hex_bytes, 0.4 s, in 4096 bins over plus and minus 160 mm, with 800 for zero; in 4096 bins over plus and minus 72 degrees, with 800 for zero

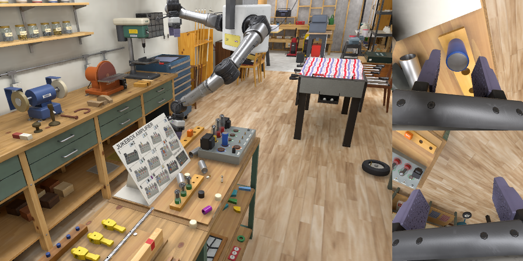R -143 180 1942, 0 100 0, -36 0 93, 94. L -139 687 1475, -18 97 -14, -59 0 81, 48. Base. Camera 808, -1 41 91, 100 2 0

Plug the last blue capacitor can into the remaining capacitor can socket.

8008008008008008000007A280D99380081B7FD7E1800800800
